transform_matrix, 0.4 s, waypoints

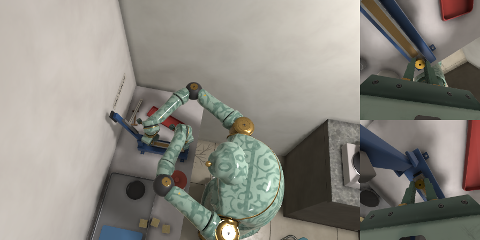R 578 -147 94, 7 1 -100, -26 -97 -3, 24. L 402 -156 90, 0 0 -100, -74 -67 0, 23. Base. Camera 313 366 1494, 9 -44 -90, -97 -25 2
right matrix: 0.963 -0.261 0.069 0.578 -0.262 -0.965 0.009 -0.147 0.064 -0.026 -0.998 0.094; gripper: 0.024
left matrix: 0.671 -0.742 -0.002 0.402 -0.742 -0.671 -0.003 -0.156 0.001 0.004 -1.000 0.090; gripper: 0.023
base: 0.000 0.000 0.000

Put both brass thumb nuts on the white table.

right gripper: 0.000
left matrix: 0.720 -0.694 -0.003 0.401 -0.694 -0.720 -0.001 -0.157 -0.001 0.003 -1.000 0.094; gripper: 0.000
